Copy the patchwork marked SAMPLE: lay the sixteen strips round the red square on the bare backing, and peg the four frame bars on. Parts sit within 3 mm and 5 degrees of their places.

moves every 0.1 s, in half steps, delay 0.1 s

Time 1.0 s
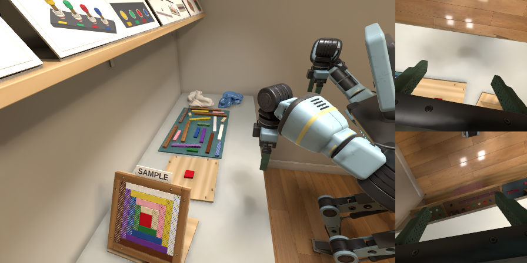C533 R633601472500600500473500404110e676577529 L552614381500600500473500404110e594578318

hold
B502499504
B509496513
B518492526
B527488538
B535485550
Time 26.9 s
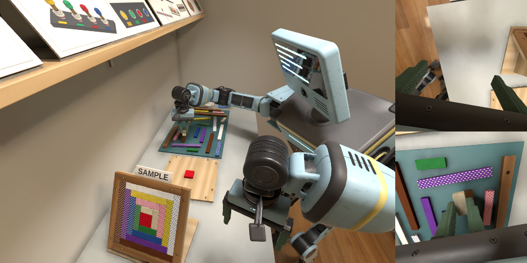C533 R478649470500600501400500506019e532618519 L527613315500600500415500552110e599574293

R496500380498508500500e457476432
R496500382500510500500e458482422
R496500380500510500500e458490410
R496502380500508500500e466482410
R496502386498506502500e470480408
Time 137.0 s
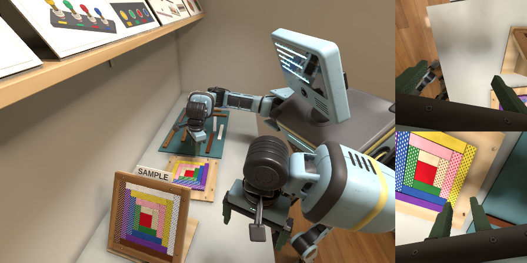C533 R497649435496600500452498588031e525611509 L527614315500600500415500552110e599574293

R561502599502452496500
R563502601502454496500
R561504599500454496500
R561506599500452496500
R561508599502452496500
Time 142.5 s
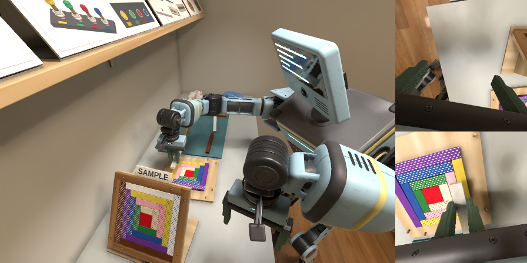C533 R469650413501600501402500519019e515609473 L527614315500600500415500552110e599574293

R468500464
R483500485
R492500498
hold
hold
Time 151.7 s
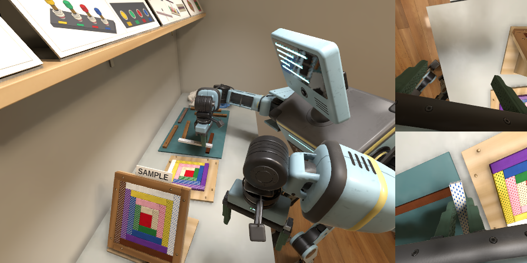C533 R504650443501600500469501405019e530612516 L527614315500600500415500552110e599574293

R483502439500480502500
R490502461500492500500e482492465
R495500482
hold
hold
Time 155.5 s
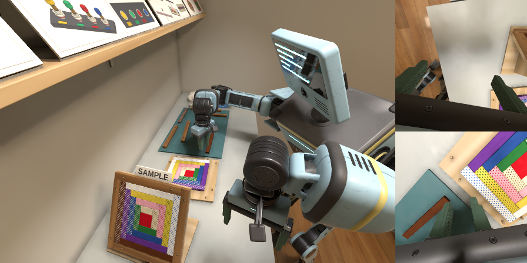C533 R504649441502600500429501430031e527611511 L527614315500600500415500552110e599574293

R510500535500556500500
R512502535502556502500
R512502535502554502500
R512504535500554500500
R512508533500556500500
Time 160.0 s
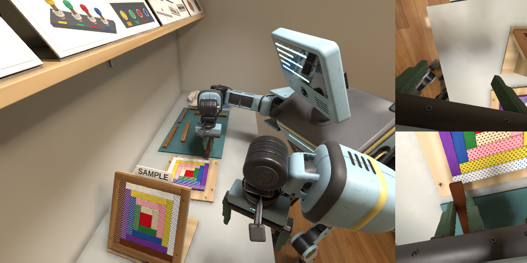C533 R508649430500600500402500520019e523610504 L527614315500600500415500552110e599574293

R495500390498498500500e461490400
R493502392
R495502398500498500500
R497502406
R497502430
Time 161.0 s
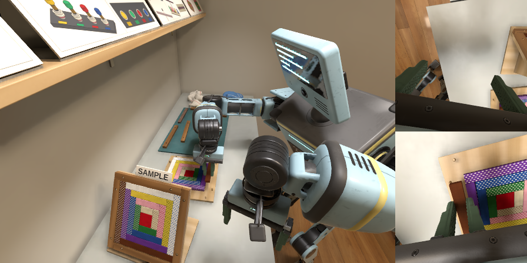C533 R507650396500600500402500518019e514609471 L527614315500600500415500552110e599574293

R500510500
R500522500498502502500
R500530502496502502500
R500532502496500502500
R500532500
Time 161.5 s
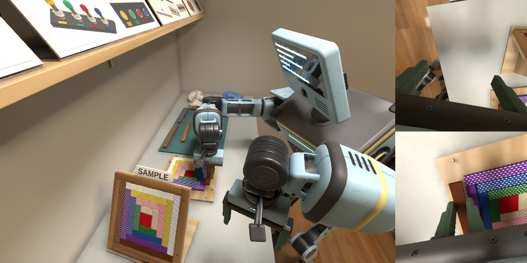C533 R507655396500600498402500519019e514611473 L527614315500600500415500552110e599574293

R500530500496500500500
R500524500
R500518502
R498512500500498500500
R496506500
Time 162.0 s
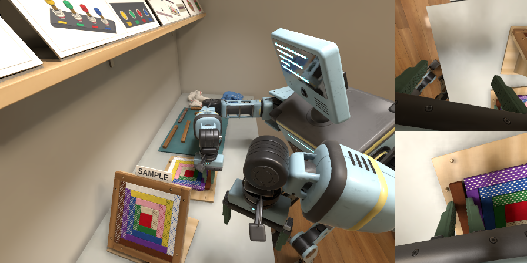C533 R507661396500600496402500519019e515615475 L527614315500600500415500552110e599574293

R496502500
R496502502
hold
hold
hold
R500500500500500500510
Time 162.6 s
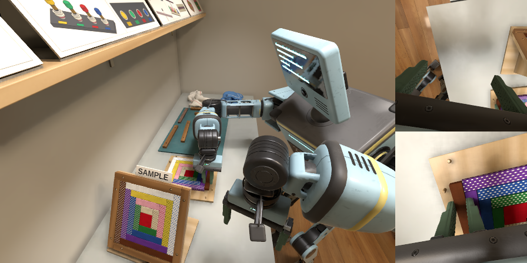C533 R506662396500600496402500518019e515616475 L527614315500600500415500552110e599574293

R500500500500500500507
hold
hold
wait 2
R500484500
R500466502
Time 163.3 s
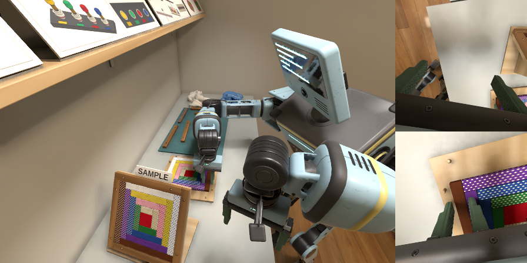C533 R506662396500600496402500518026e515616475 L527614315500600500415500552110e599574293

R497448516
R492444536502500500505
R483456569e509474559
R475476599e518484589
R470490617
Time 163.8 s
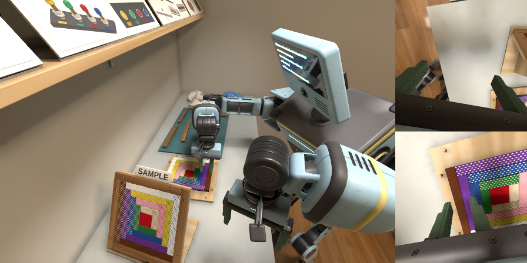C533 R503650407499600496402500518031e517609487 L527614315500600500415500552110e599574293

R470498621
R470502623502500500500
R470500625
R470500625502502498500
R470500623502502498500
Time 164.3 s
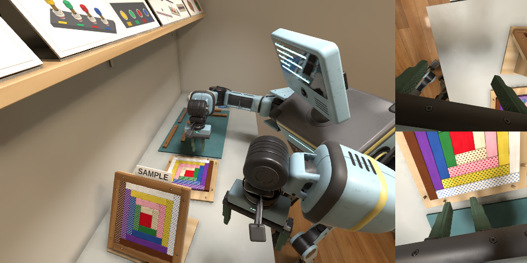C533 R496649437499600497402500518031e525611509 L527614315500600500415500552110e599574293

R470500623e553500571
R470500625502500500500e553496563
R470500625
R470500623502500500500
R470502623
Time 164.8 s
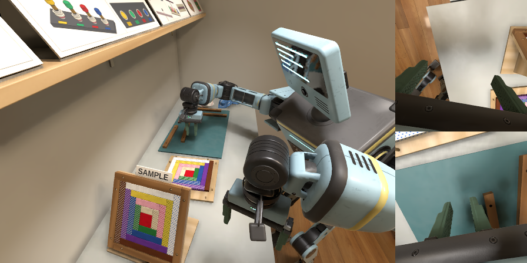C533 R487649471500600498402500519031e539611527 L527613315500600500415500552110e600574293

R468500623502502500500
R468500623
R470502623
R470506623502500500500
R470508621
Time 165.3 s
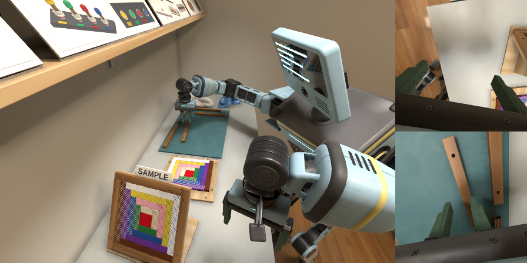C533 R479649504500600499402500520031e548612535 L527614315500600500415500552110e600574293

R470512615
R471514605502502500500
R478510579
R486506547
R491502522
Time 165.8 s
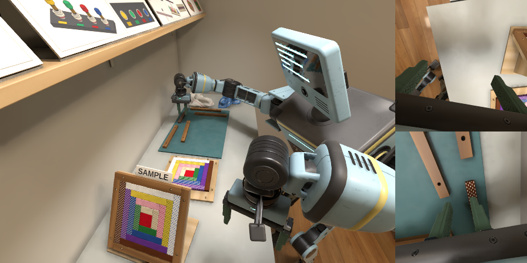C533 R472652534501600499402501521031e547612534 L527614315500600500415500552110e600574293

hold
hold
hold
R494514500502500500500
R490530502
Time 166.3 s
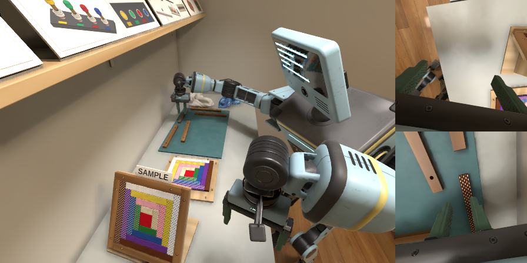C533 R471652536500600500402500521031e546612533 L527614315500600500415500552110e600574293

R486538501
R486538501
R490532502
R494526500
R498518500
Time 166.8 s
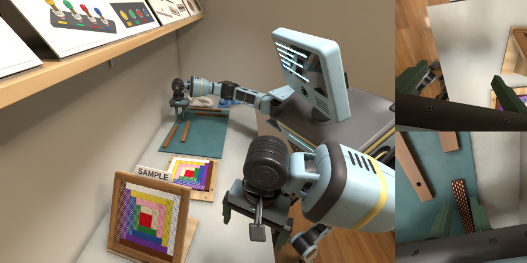C533 R468661537501600501402500520031e544614531 L527614315500600500415500552110e600574293

R500512500
R500508502
hold
R500502500
hold
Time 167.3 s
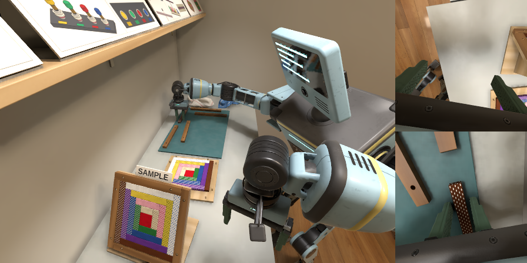C533 R467665537500600501402500521031e544615531 L527614315500600500415500552110e600574293

hold
R500500500500500502484
hold
R500500500500500500500
hold
hold
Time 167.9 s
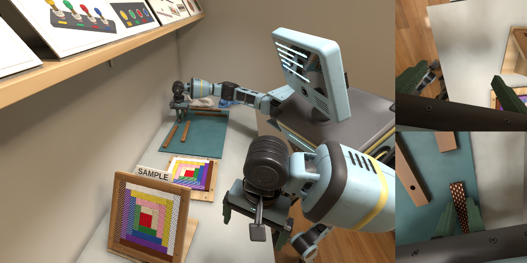C533 R467665537500600501402499521019e545615532 L527614315500600500415500552110e600574293

R500500500500500500494
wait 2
R500480500
R500458498
R502438490500496500500
R505434474500490500500
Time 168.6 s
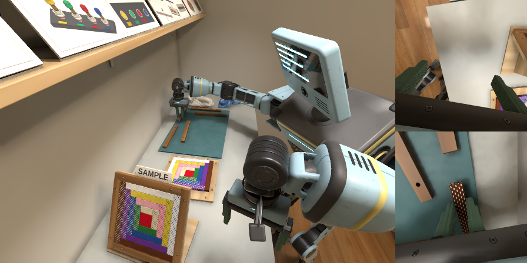C533 R467659536500600501402500520019e544614531 L527614315500600500415500552110e600574293

R511448444500480500500
R516472415500470498500
R521488393500464498500
R524498379500462500500
R524502375500460500500
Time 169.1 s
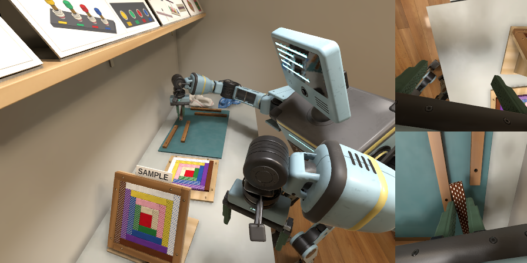C533 R471649516500600501400500496019e545613532 L527614315500600500415500552110e600574293

R524500375498460498500e479498483
R524500373498460498500e473494477
R524500373498462500500e466500468
R524502373500462500500e462506462
R524502375500460498500e456502454
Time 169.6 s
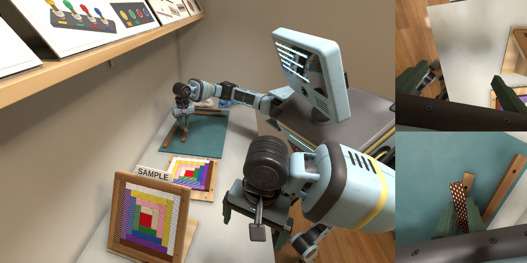C533 R478649482499600501408500460019e539613527 L527613315500600500415500552110e599574293

R522500375498460498500
R522498375498462500500
R524500375500462500500
R524500375500460500500
R524500375498460500500e458494420
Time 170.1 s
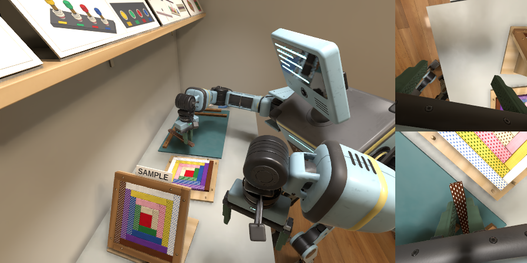C533 R485649444500600501432501427019e524614507 L527613315500600500415500552110e599574293

R522500377498462500500e464480420
R522500375500462500500e466480410
R524502375500462500500
R524500375498460500500
R524502377498462500500
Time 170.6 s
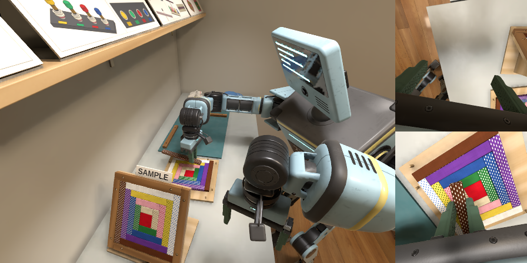C533 R491649413500600501459501409019e517611487 L527613315500600500415500552110e600573293

R522502381498468502500
R521502391500476502500
R516502421500486500500
R510502450
R503502478
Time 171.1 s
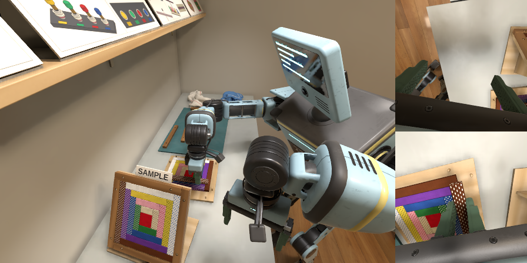C533 R497650385500600500481500402019e515610459 L527614315500600500415500552110e600574293

R500500494
hold
hold
R500510502500498500500
R500522502500498498500
R498532500
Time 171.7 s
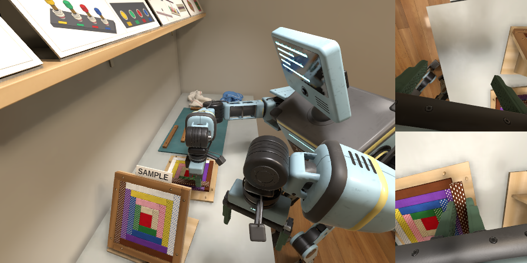C533 R497651385500600500482500402019e515610459 L527614315500600500415500552110e600574293

R498534500498500498500
R498532500498500498500
R500530500
R500524500500500498500
R500518500
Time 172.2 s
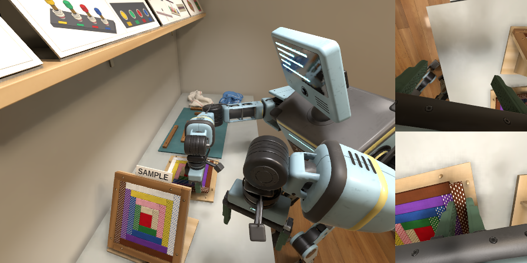C533 R497660385502600499482500402019e515615459 L527614315500600500415500552110e600574293

R500512502
R500506504
R500502504
R502502502500502500500
hold
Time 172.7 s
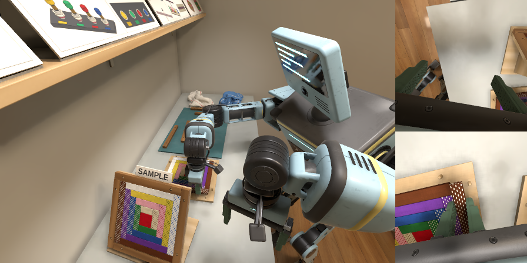C533 R497662385503600499482500402019e515617460 L527614315500600500415500552110e600574293

hold
R500500502
hold
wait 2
R500500500500500500510
R500500500500500500507
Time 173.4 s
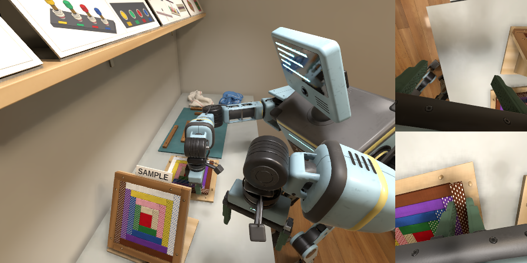C533 R497662386503600499482500402021e515617460 L527614315500600500415500552110e600574293

hold
hold
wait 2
R500484500
R500464502
R497446516500508500500
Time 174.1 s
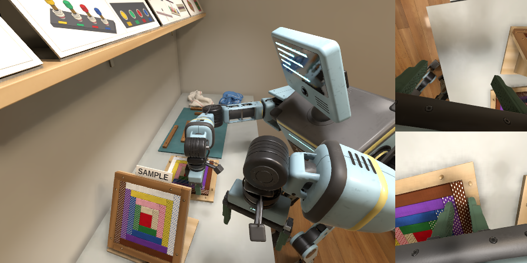C533 R497660386503600499481500402026e515615460 L527614315500600500415500552110e600574293

R494442534500516500507
R489456566502528500500
R483478593502538500500e502486586
R478492611500544500500
R478498619502546500500
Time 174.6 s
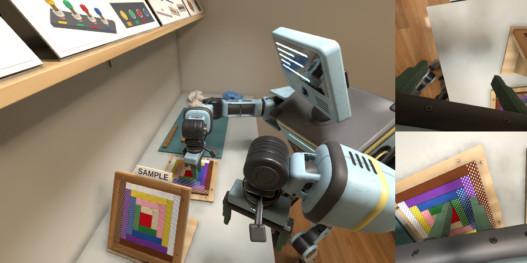C533 R494649402502600499458500409033e515610478 L527614315500600500415500552110e600574293

R478500621502546500500
R478500619502546500500
R478500619502546500500
R478500619502546500500
R478500619502546500500
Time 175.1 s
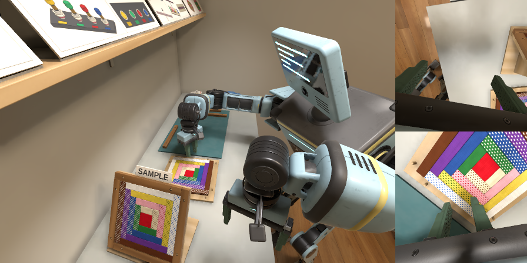C533 R488649431501600500427501432033e521612499 L527614315500600500415500552110e600574293

R480500617502544500500
R478500619502544502500
R478502619502546502500
R478504619500546500500e549494560
R478506617500546500500
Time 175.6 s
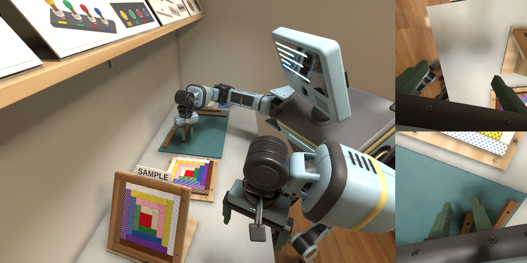C533 R482650467500600500404500473033e535612523 L527614315500600500415500552110e600574293

R478508613502544502500
R481512603502542502500
R486508575500532500500
R492506548500522500500
R497502522
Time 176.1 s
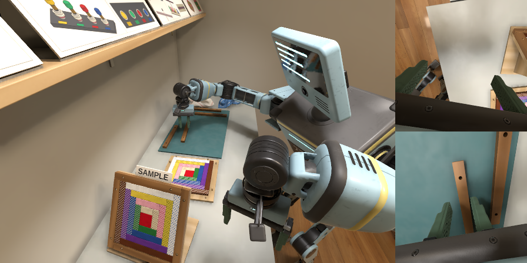C533 R477652493500600500400500509033e543612531 L527613315500600500415500552110e600574293

R500500506502504500500
R500500500
hold
R500502500
R500514502
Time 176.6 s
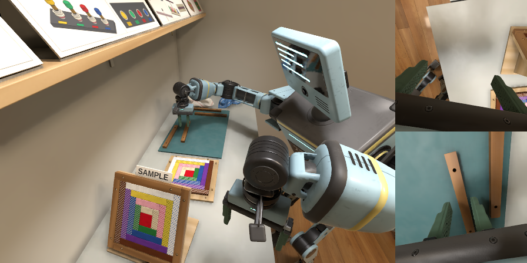C533 R477652495500600501401500513033e543612531 L527614315500600500415500552110e600574293

R500528504
R502536504
R502538504
R500532504
R500526502
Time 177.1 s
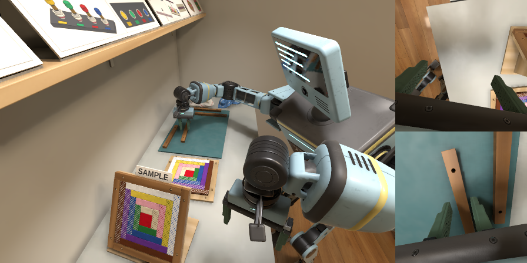C533 R477659496500600501401500512033e544614532 L527614315500600500415500552110e600574293

R500518500
R500514500
R500508500
R500504500
R500502500
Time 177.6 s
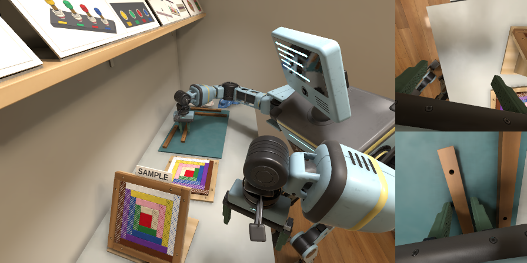C533 R477664496500600501401500512033e545615532 L527614315500600500415500552110e600574293

hold
hold
hold
R500500500500500500484
hold
hold
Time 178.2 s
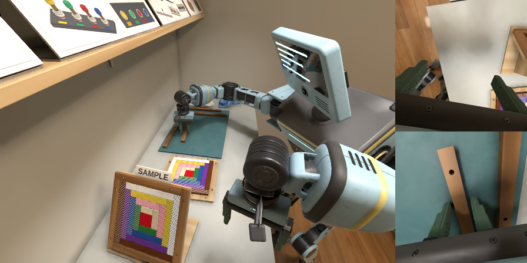C533 R477664496500600501401500512029e545615532 L527614315500600500415500552110e600574293

hold
hold
R500500500500500500494
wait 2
R500478500
R500452500
R500430490498506500500
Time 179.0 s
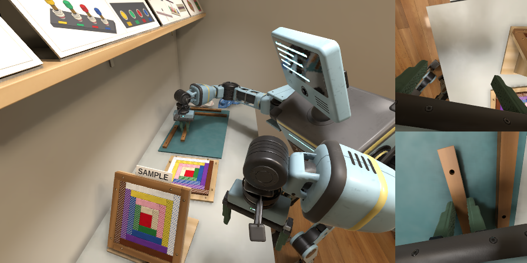C533 R477661496500600501401500512021e545615532 L527614315500600500415500552110e600574293

R501424476500514500500
R499442448500528500500e473484477
R498468420500542500500e464486466
R497488400500550500500
R498496388500554500500
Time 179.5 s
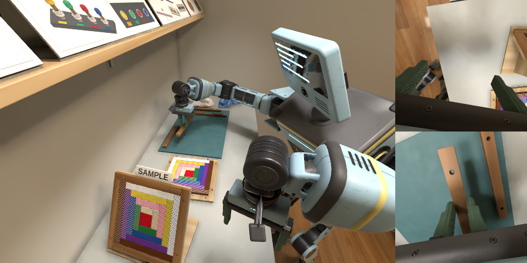C533 R476647482499600500407499537021e539611527 L527614315500600500415500552110e599574293

R498500384500556500500
R498500386500556500500
R498500386500556500500
R498500384500556500500
R498500384500556500500
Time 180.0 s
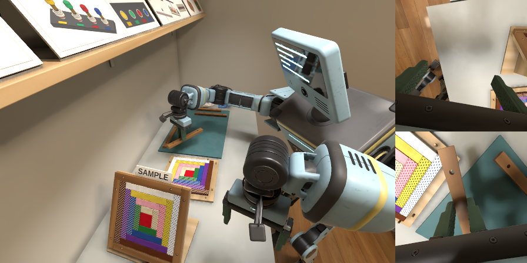C533 R476647451500600501438499578021e526611510 L527613315500600500415500552110e599574293

R498500386500556502500e466490418
R498500386498556502500
R498500386498554502500
R498500384500554500500
R498498384500554500500
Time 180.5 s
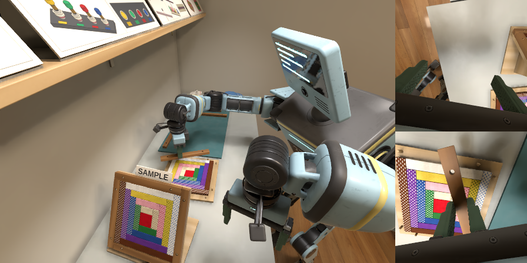C533 R476647420500600500485500599021e517610486 L527614315500600500415500552110e600574293

R497500390500548500500
R499500400500536502500
R500500426500520502500
R500500454498508500500
R499500480498502500500
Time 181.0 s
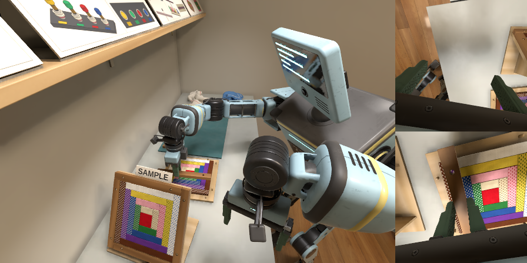C533 R475647394500600501518499598021e515608460 L527614315500600500415500552110e600574293

hold
hold
hold
R503516486
R505532470
R508540462500502500500
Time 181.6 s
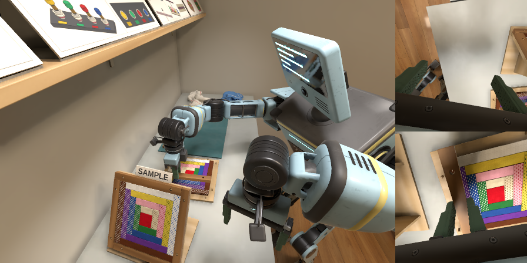C533 R475648392500600500518500598021e515608456 L527613315500600500415500552110e600574293

R508540464500502500500
R507532474
R505524484
R500516494
R500510498
